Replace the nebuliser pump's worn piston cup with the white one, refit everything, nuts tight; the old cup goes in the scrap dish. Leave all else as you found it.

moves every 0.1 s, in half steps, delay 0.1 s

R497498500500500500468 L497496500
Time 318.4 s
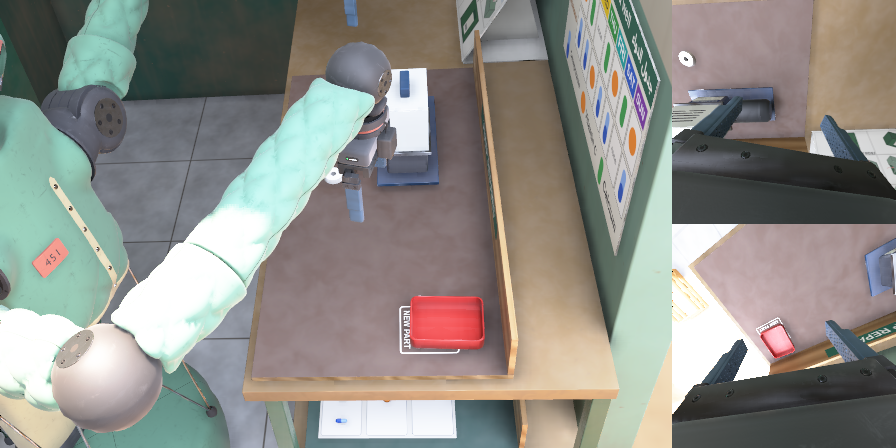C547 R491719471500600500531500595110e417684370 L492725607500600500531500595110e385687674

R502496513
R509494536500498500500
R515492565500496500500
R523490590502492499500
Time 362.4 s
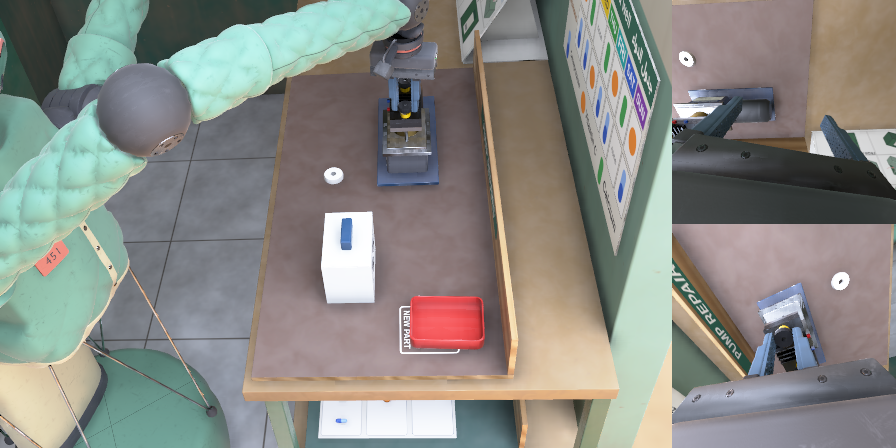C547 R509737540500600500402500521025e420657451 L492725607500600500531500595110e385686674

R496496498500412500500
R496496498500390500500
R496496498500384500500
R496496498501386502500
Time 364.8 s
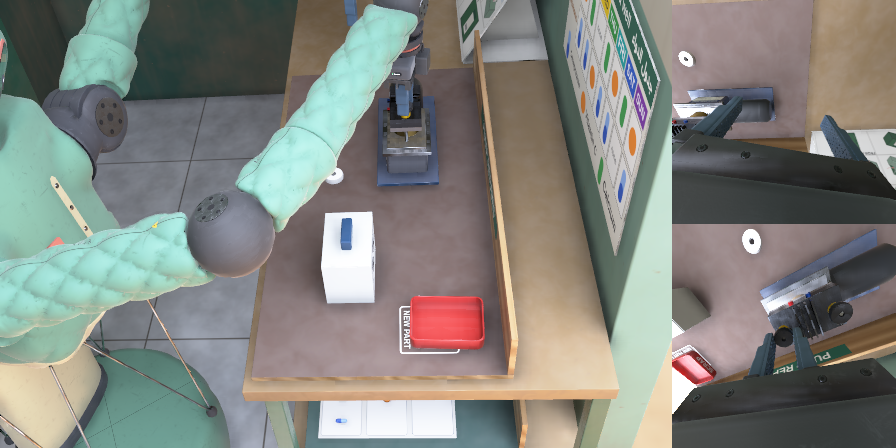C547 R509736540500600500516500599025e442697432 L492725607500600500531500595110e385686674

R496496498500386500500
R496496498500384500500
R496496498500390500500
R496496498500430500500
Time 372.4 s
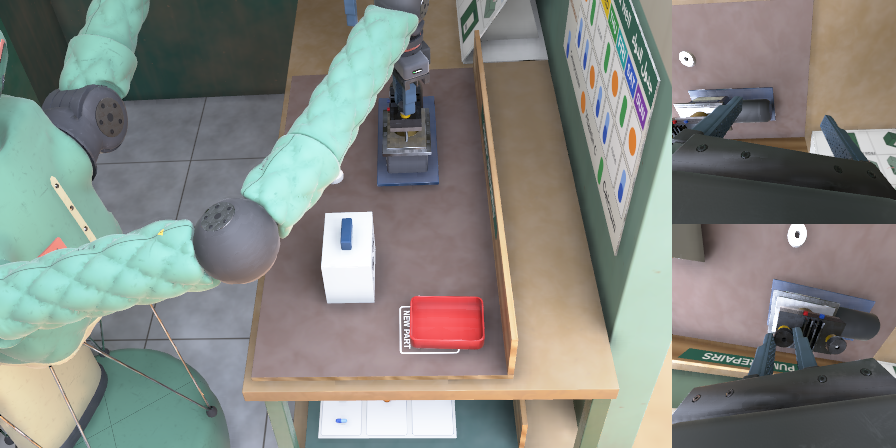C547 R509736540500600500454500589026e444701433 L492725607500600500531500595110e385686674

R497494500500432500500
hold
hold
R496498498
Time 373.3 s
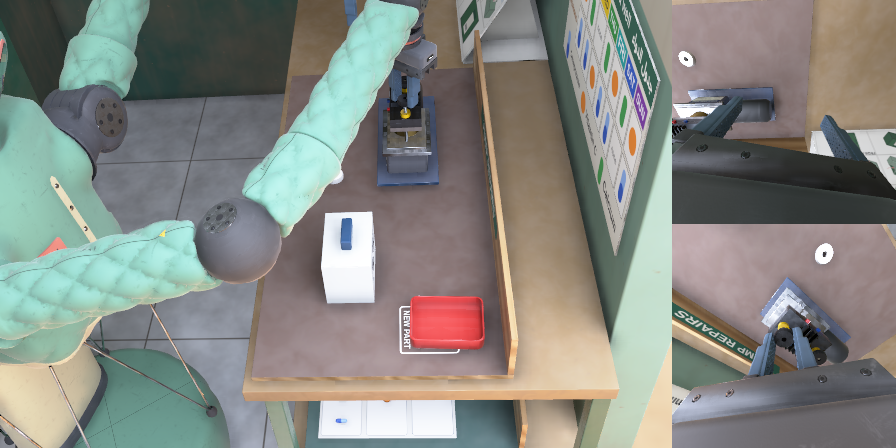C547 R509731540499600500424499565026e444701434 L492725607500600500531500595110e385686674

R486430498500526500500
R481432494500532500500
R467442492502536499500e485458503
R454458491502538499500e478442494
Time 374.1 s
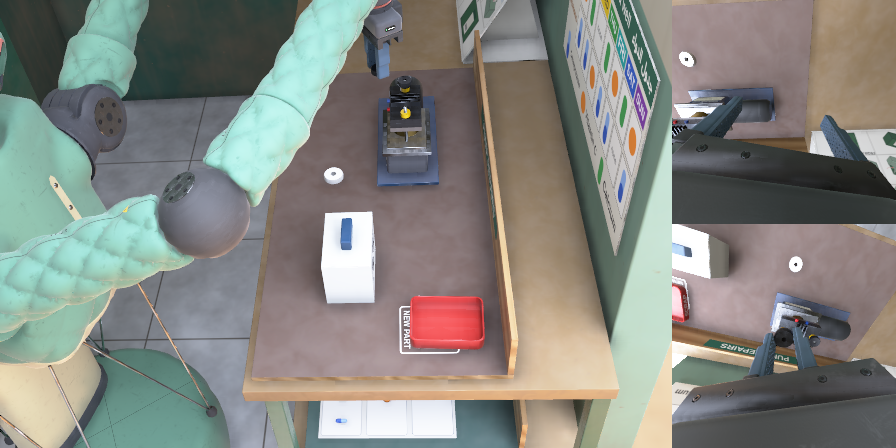C547 R496714538501600500460500592026e437683428 L491725607500600500531500595110e385686674

R451546491501538502500
R451546491500538500500
R453548492500536500500
R455550493500536500500
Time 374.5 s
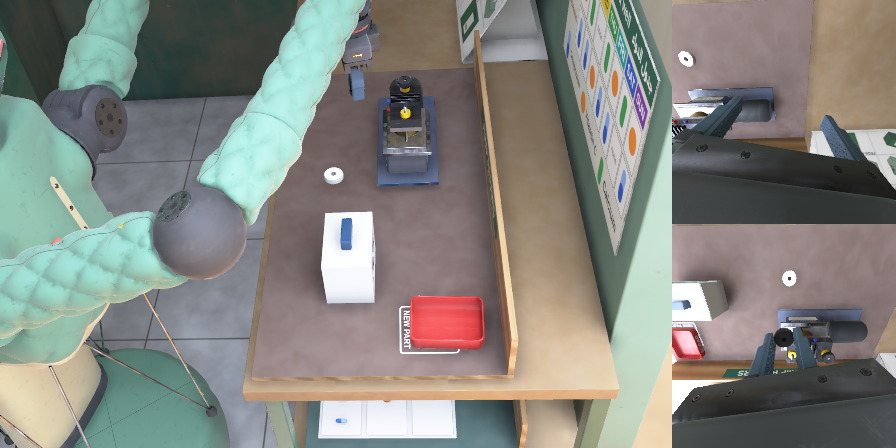C547 R487724537500600500486500599026e436684421 L492725607500600500531500595110e385687674

R460550492501536502500
R460552492501536502500
R460554492500538500500e503508493
R461554491500538500500e509522491
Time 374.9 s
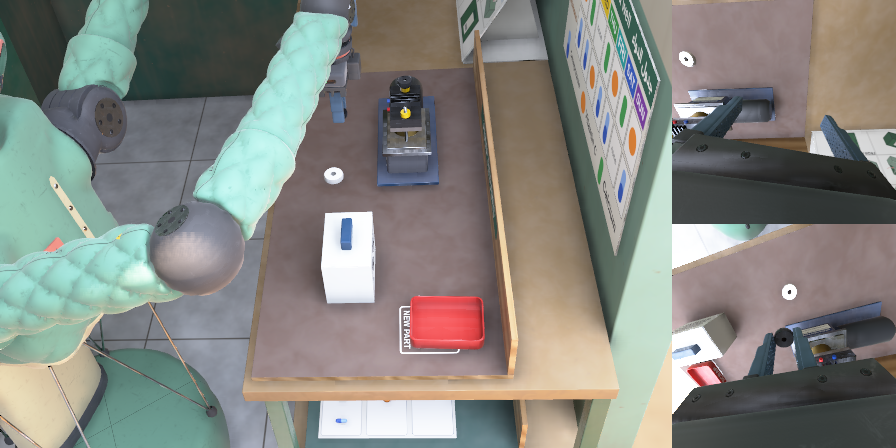C547 R478735535500600500512500599026e436685416 L492725607500600500531500595110e385687674

R463554492500538500500e511528492
R464556494500538500500
R464556494500538500500
R465556493500536500500
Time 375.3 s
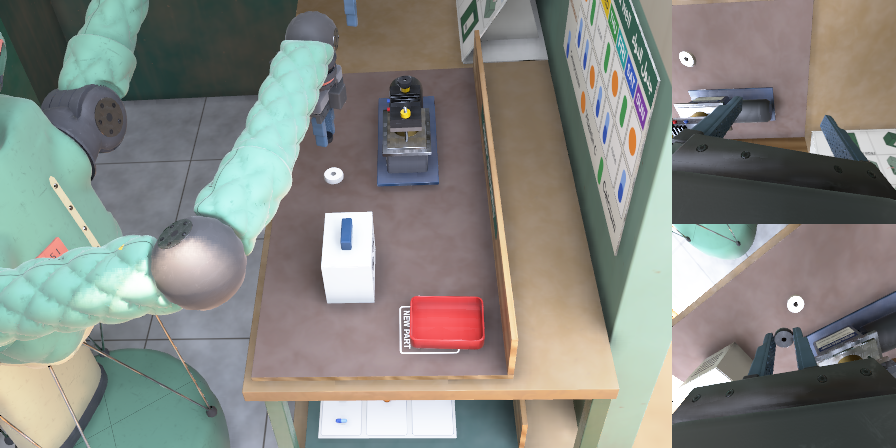C547 R471748534500600500539500592026e436688412 L492725607500600500531500595110e385686674

R465556493500536500500
R467554492500536500500
R468556493500536500500
R471556494500536500500
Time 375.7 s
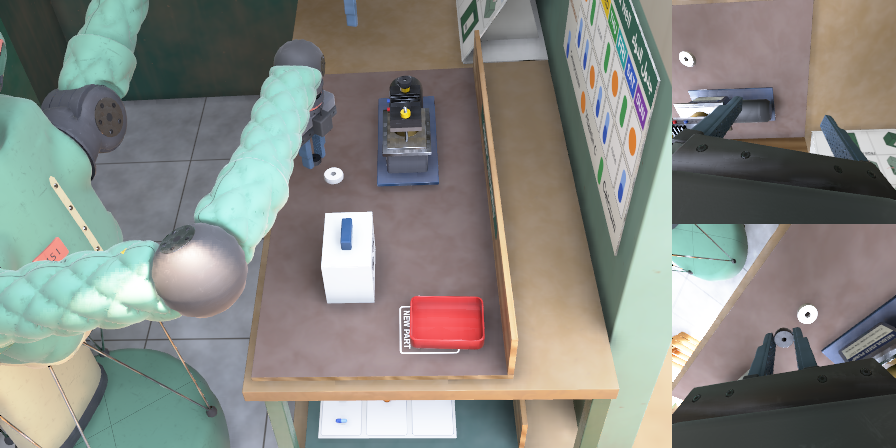C547 R464760533500600500562500578026e436689410 L492725607500600500531500595110e385687674

R472554495500530500500e506512508
R476548495502524499500e506512508
R483536497502514499500e509516509
R493524497500506500500e510518510
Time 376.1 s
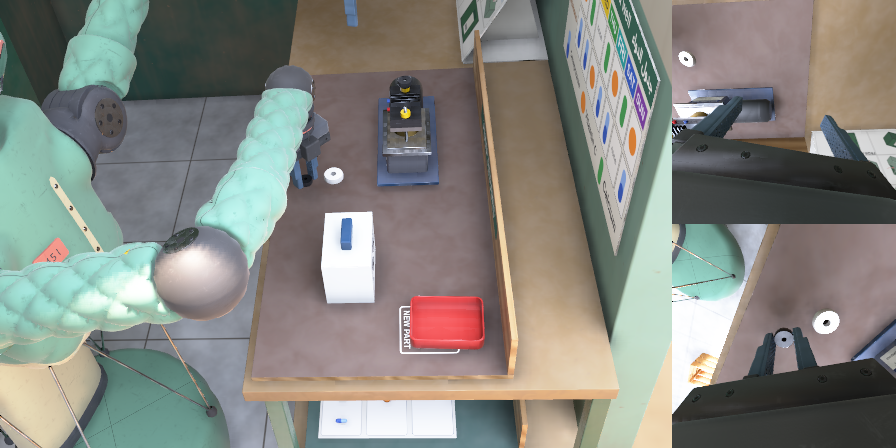C547 R459772532500600500578500563026e437690410 L492725607500600500531500595110e385687674

R496516498e510518510
R497512500e509516509
R497506500e506512508
R497500500500500500516
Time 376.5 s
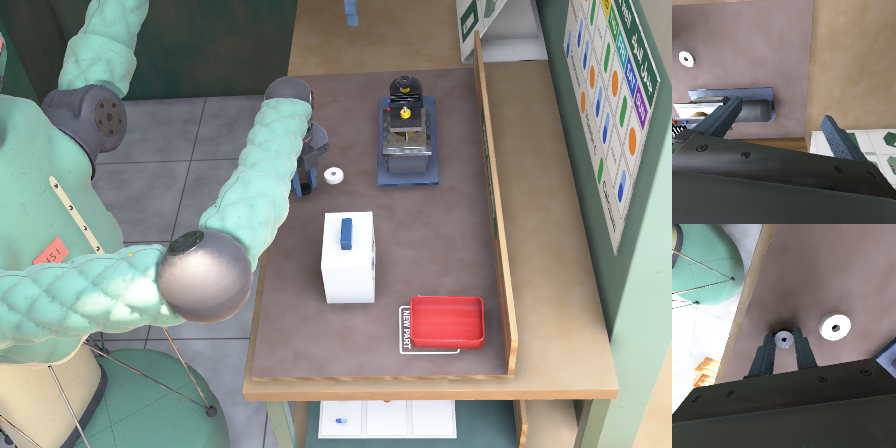C547 R458777532500600500579500561026e438692411 L492725607500600500531500595110e385686674

hold
hold
hold
hold
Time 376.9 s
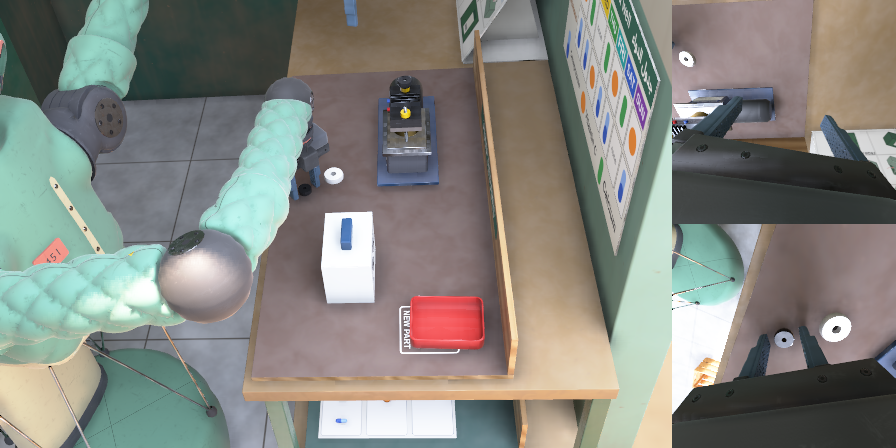C547 R458777532500600500579500561042e438692411 L492725607500600500531500595110e385687674

hold
Re510522503
Re516546496
Re521564492
Re521570492
Re521574495
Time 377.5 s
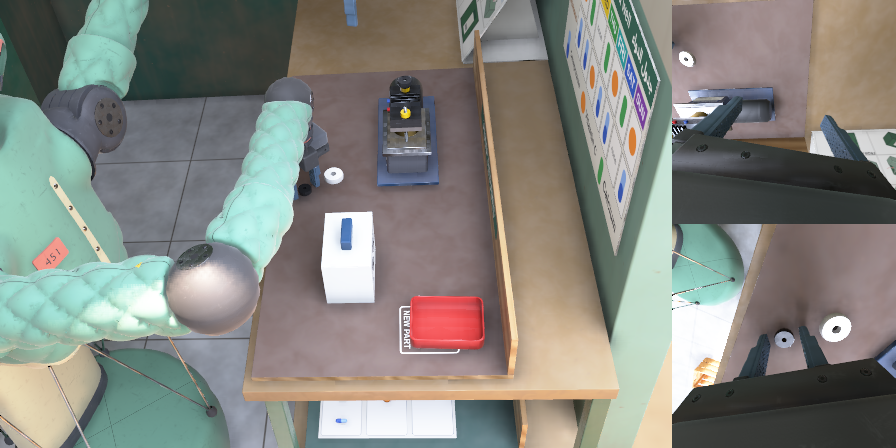C547 R458777532500600500579500561042e440699409 L492725607500600500531500595110e385687674

Re519572499
R497498500e516568498
R497498500500516500500e513556501
R497498500500556500500
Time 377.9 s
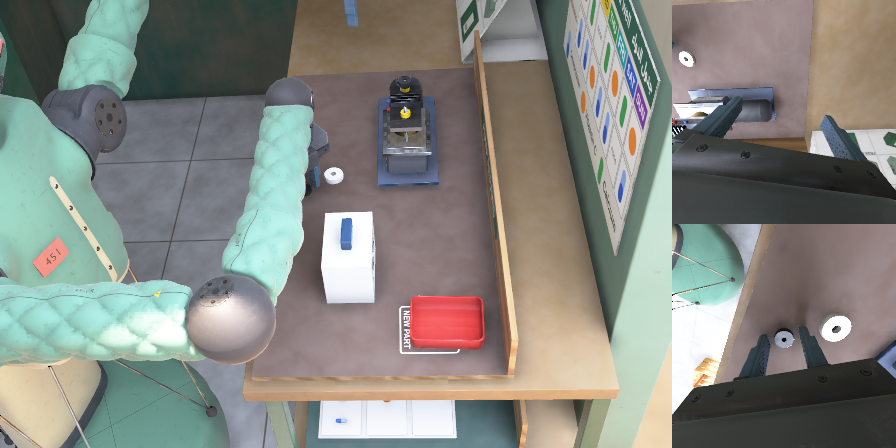C547 R458777532500600500580500561042e443712407 L492725607500600500531500595110e385687674

R499496498500592500500
R496496498500606500500
R496498498500608500500
R497496500500610500500
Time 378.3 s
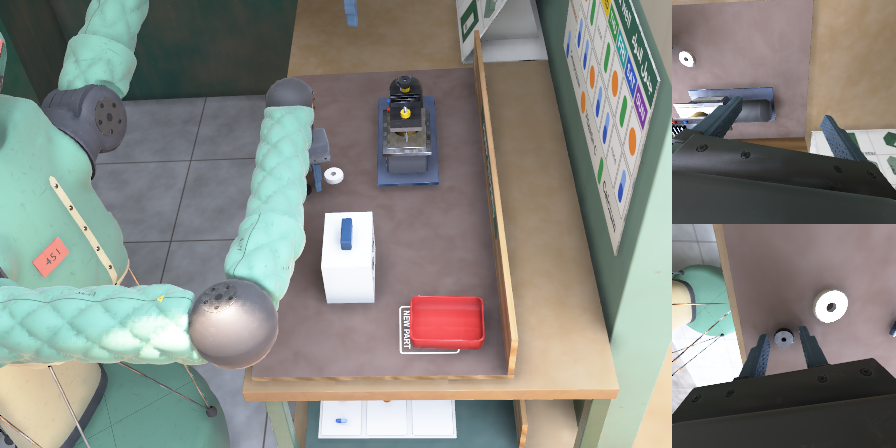C547 R458777532500600500599500510042e443712407 L492725607500600500531500595110e385687674

R499498498500608500500
R499498498499608498500
R497496500499606498500
R497496500500610500500
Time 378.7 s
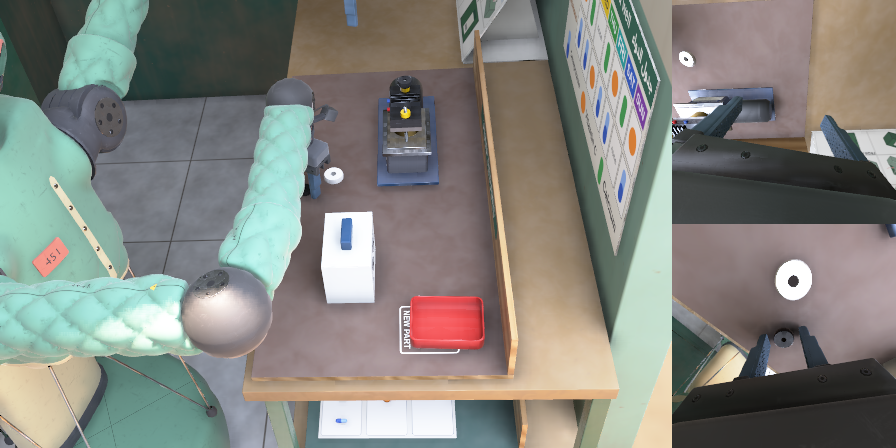C547 R458777532500600500578500437042e442706408 L492725607500600500531500595110e385687674

R499496498502610499500e493468510
R498496497500608500500
R497488500500594500500
R498468501500554500500e500496507
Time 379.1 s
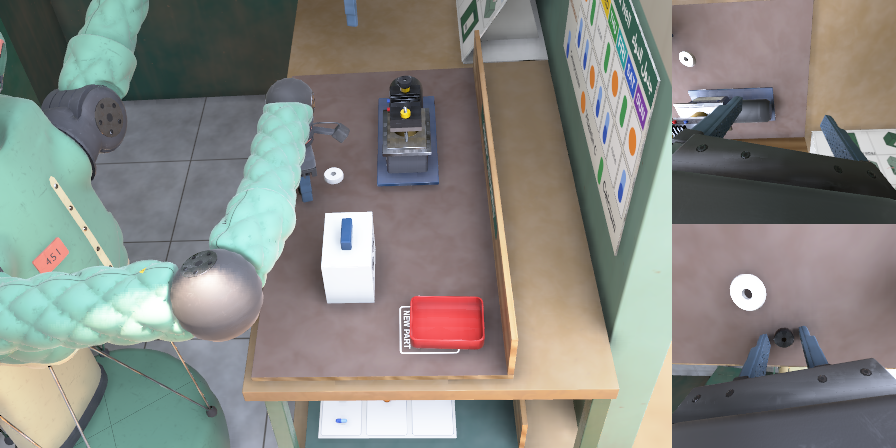C547 R458777532500600500511500401042e440698409 L492725607500600500531500595110e385687674

R505444504500522500500e501498504
R515432507500512500500e499490513
R524426512500520500500
R529426516500528500500
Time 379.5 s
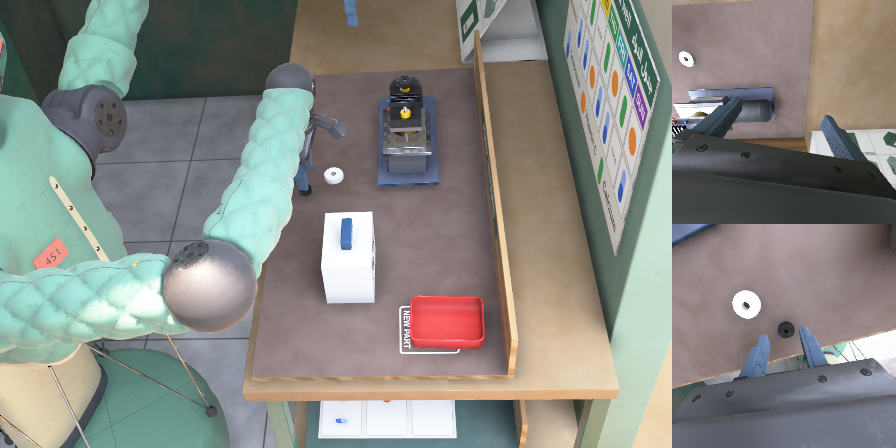C547 R460768533500600500484500401042e438694410 L492725607500600500531500595110e385686674

R533428518500534500500
R536430519499538498500
R536430519499538498500
R537430520502538499500
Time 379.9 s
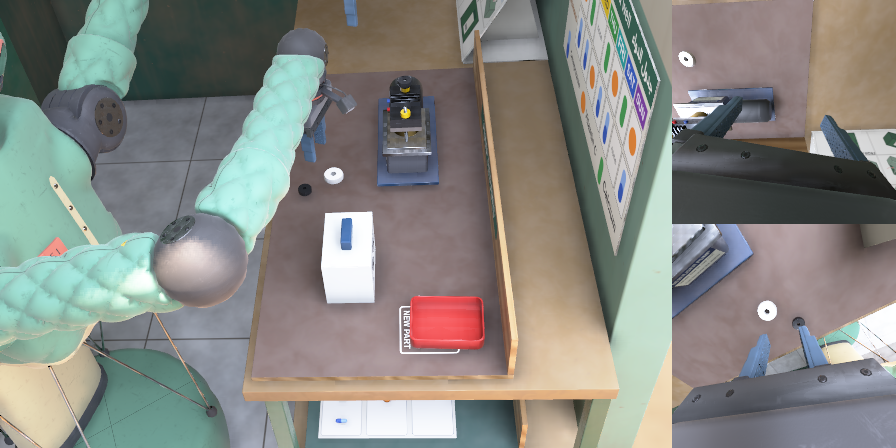C547 R467754537499600499462499408042e436687415 L492725607500600500531500595110e385687674

R538432519502538499500
R540434521500538500500
R541434522500538500500
R541436522500538500500
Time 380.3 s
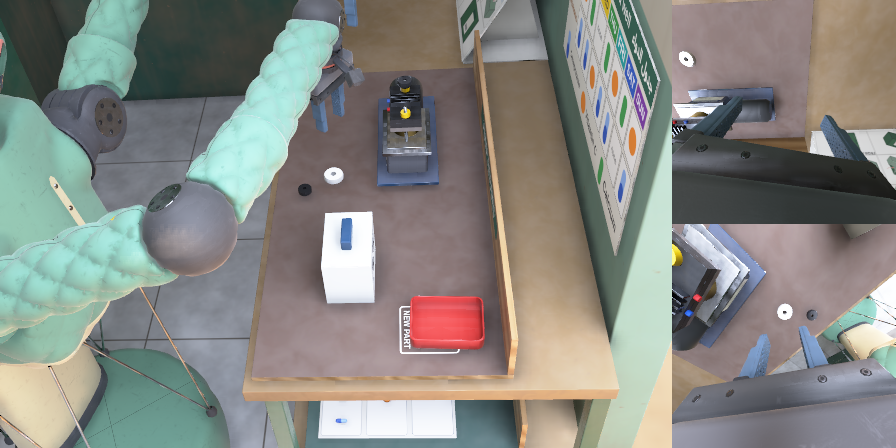C547 R476740541499600500438500422042e434679421 L492725607500600500531500595110e385686674

R542438524499538498500
R545438524500540497500
R545442524502538499500
R549442524502538499500
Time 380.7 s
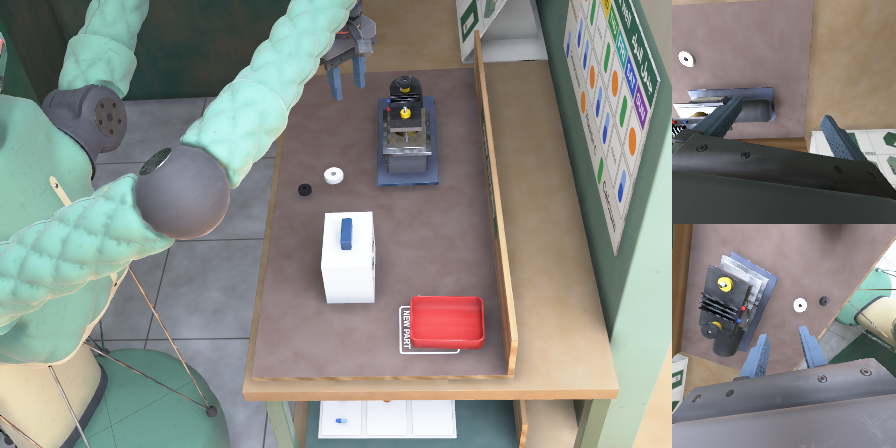C547 R485727546500600500419499442042e432673431 L492725607500600500531500595110e385686674

R551446527500538500500
R554450530499538498500
R557462531499538498500
R558480532500538500500
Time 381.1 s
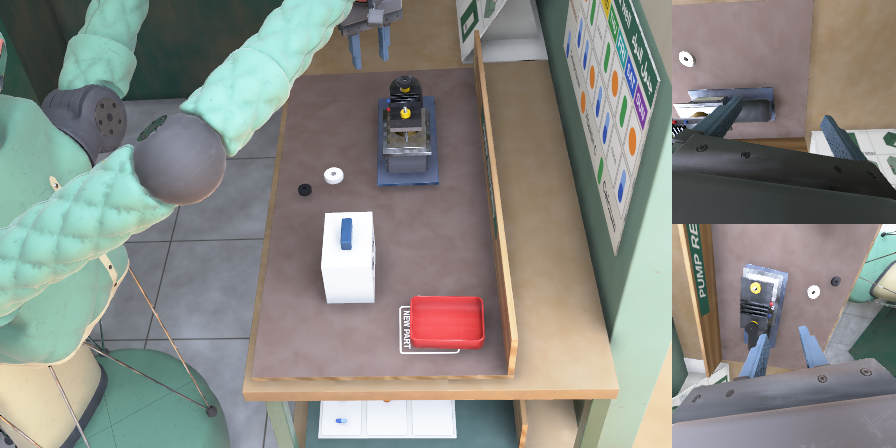C547 R496717552499600500406499466042e430670444 L492725607500600500531500595110e385686674

R555504529502538499500e515542585
R542536521500538497500e528564559
R527552513500536497500e532572534
R514554505500536500500e526560523
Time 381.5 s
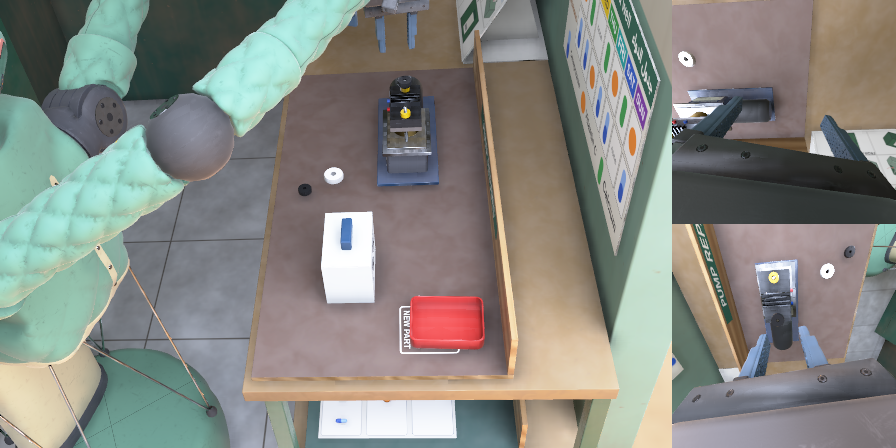C547 R508717558499600500400499493042e432676456 L492725607500600500531500595110e385686674

R503538500500530500500
R496526501499524498500
R494518499499516498500
R497512500
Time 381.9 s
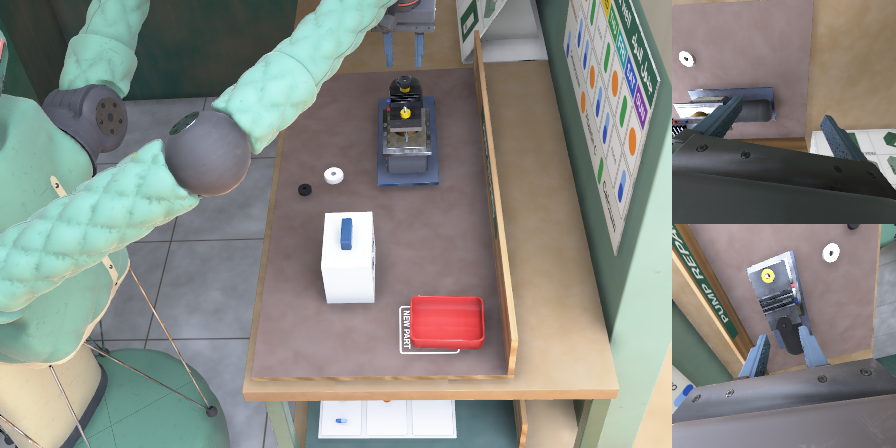C547 R510727559499600500401499515042e435682456 L492725607500600500531500595110e385686674

R499508498
R499506498
R496502498502500499500
hold
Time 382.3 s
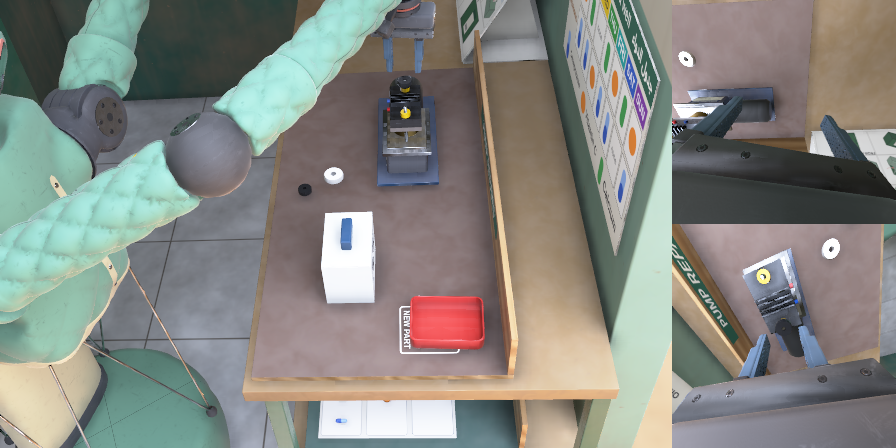C547 R510730559500600500402500518042e435682456 L492725607500600500531500595110e385686674

hold
hold
hold
hold
R498516497
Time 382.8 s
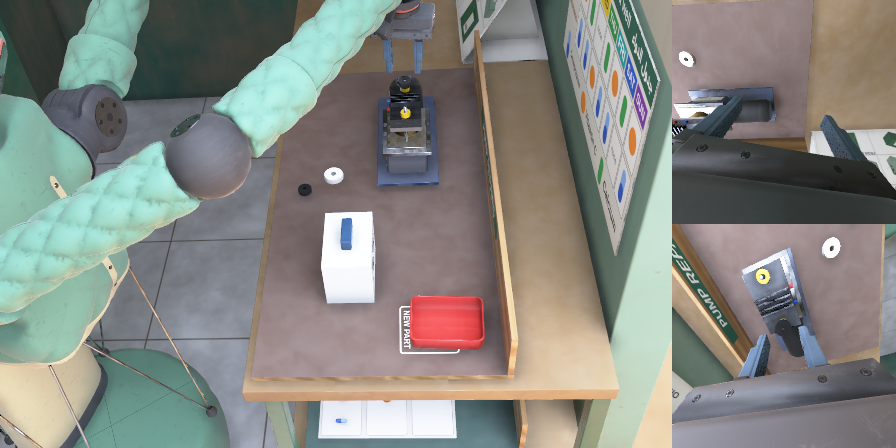C547 R510730560500600500402500518042e435682456 L492725607500600500531500595110e385686674

R498532497
R498534497
R498524497
R496512498
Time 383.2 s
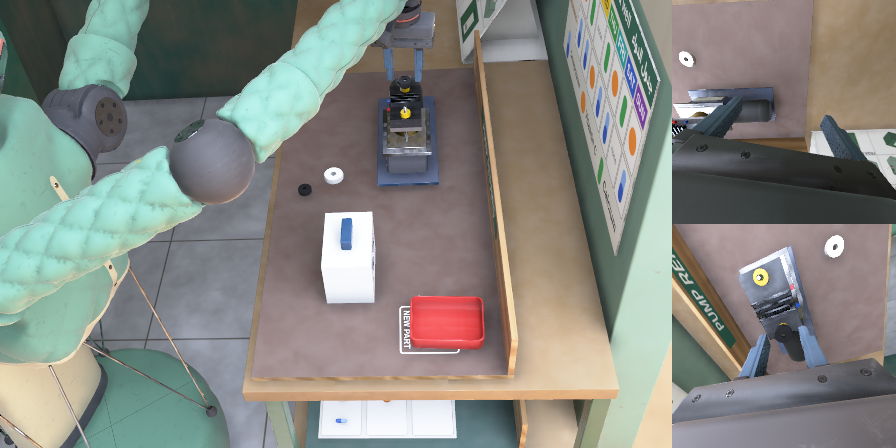C547 R510735559500600500402500518042e437684455 L492725607500600500531500595110e385686674

hold
hold
R496496498500500500460
R498498497500500500460
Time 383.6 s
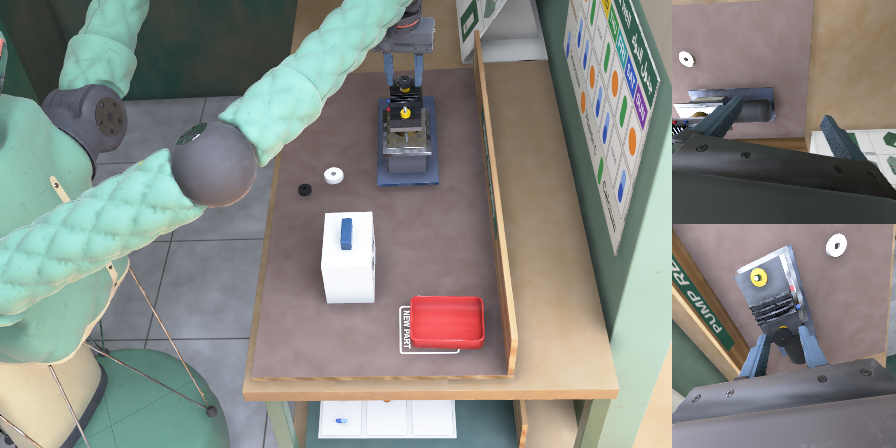C547 R510737559500600500402500518042e437685454 L491725607500600500531500595110e385686674

R498498497500500500464
hold
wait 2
R496498498500456500500
R496498498500410500500
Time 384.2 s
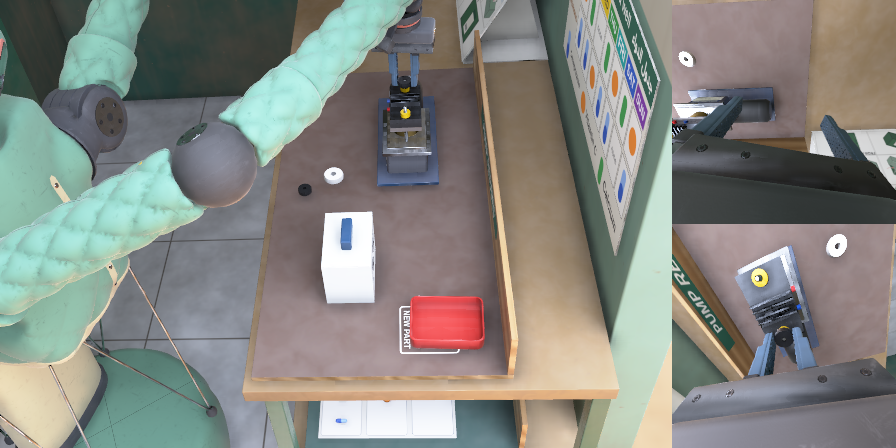C547 R510737559500600500402500518025e437685454 L492725607500600500531500595110e385686674

R496498498500386500500
R496498498500386500500
R496498498500386500500
R496498498500388500500
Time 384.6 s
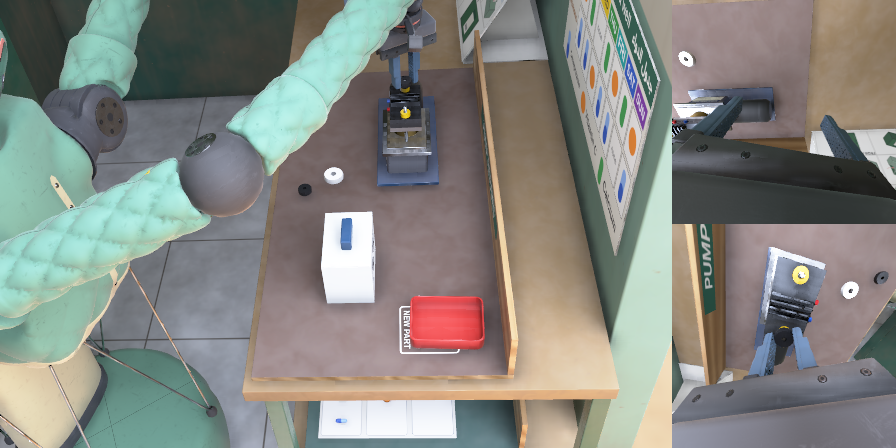C547 R510737559500600500414500450025e439690453 L492725607500600500531500595110e385686674

R496498498500386500500
R496498498500386500500
R496498498500386500500
R496498498500386500500
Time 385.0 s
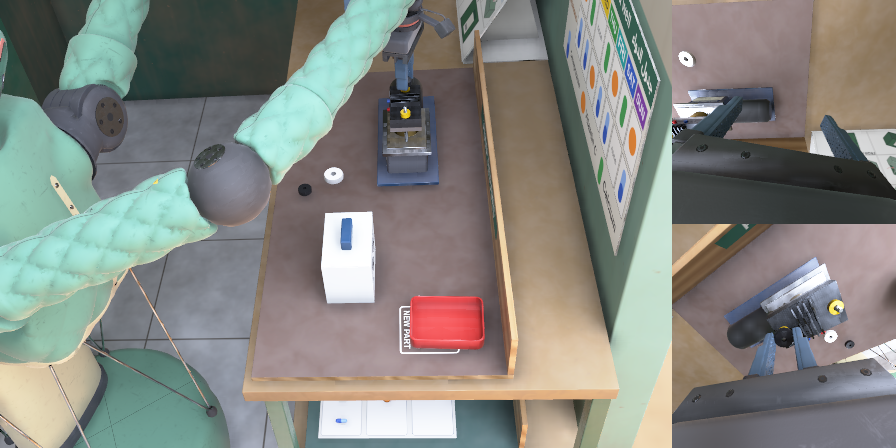C547 R510737559500600499476499403025e441694453 L492725607500600500531500595110e385686674

R496498498500384500500
R496498498501384502500
R495498496501386502500
R495498496500386500500
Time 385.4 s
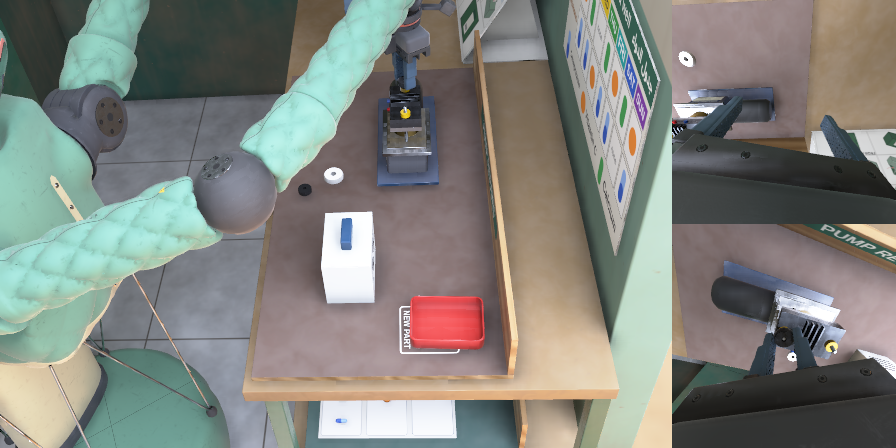C547 R510737559500600500555499416025e442698453 L492725607500600500531500595110e385686674

R495498496500386500500
R495498496500388500500
R496498498500388500500
R496498498500386500500
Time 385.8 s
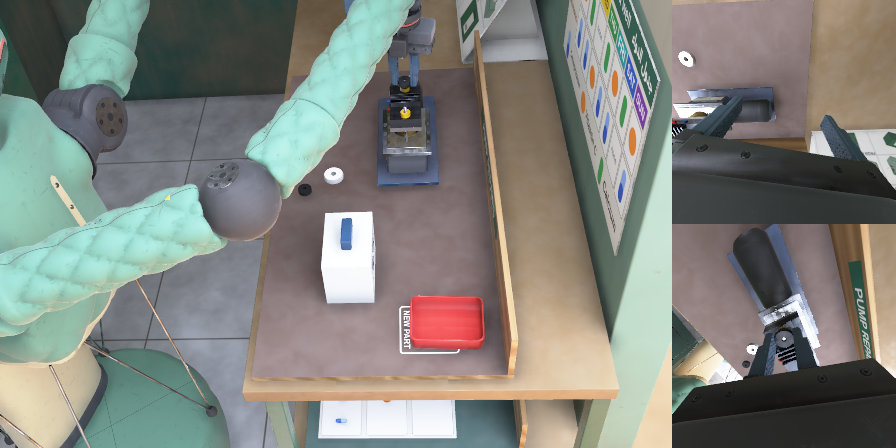C547 R510737559501600500598499483025e443701452 L492725607500600500531500595110e385686674

R496498498500386500500
R496498498498386501500
R498498497500388500500
R498498497500384500500
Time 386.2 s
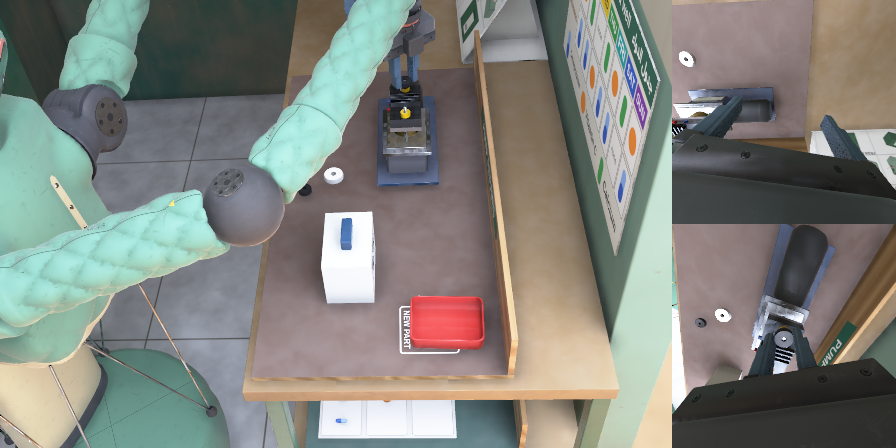C547 R510737559500600500581500559025e444704452 L492725607500600500531500595110e385686674

R498498497500386500500
R496498498500388500500
R496498498500388500500
R496498498500388500500
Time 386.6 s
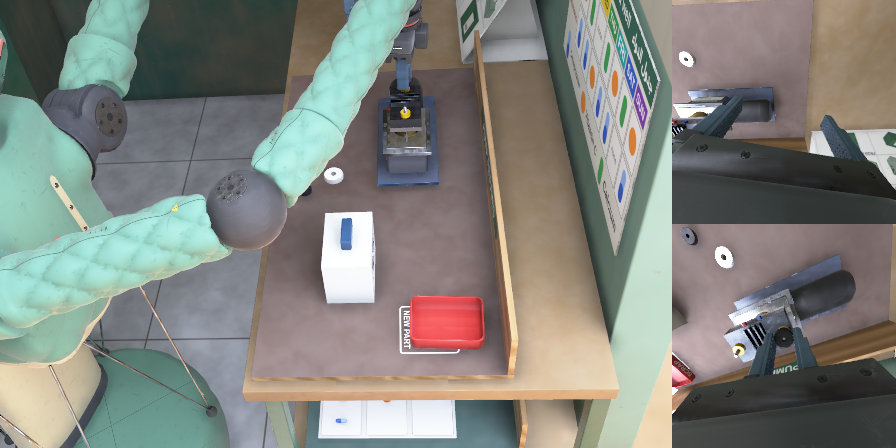C547 R510737559500600500511500599025e445707453 L492725607500600500531500595110e385686674

R496498498500386500500
R496498498500392500500
R496498498500434500500
R496498498500474500500
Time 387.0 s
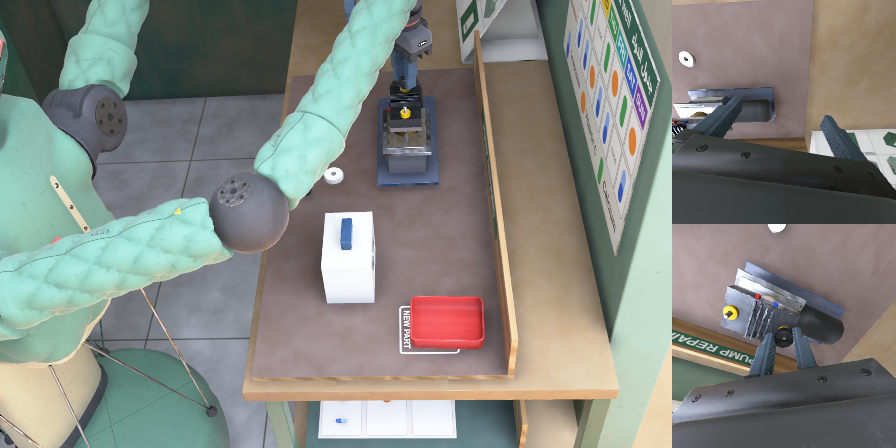C547 R510737559500600500437500578025e445708453 L492725607500600500531500595110e385686674

hold
hold
R496498498500500500512
hold
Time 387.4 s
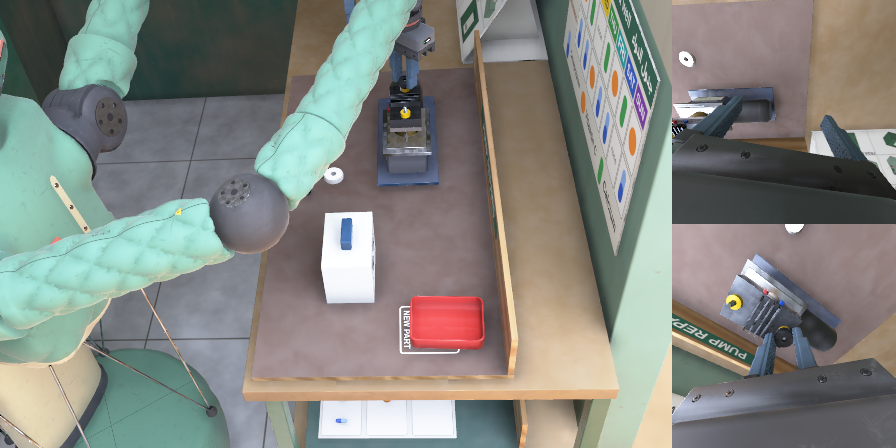C547 R510737559500600500429500570025e445709453 L492725607500600500531500595110e385686674

hold
hold
R497496500500508500500
R497496500500546500500e491476519
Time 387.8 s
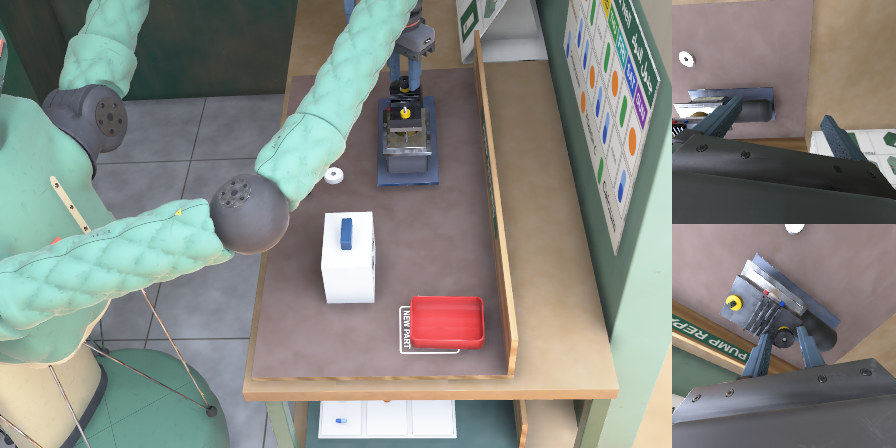C547 R510737559500600500429500570037e445709453 L492725607500600500531500595110e385686674

R497496500500586500500
R496494498499608498500
R496496498500614500500
R499498498502614499500
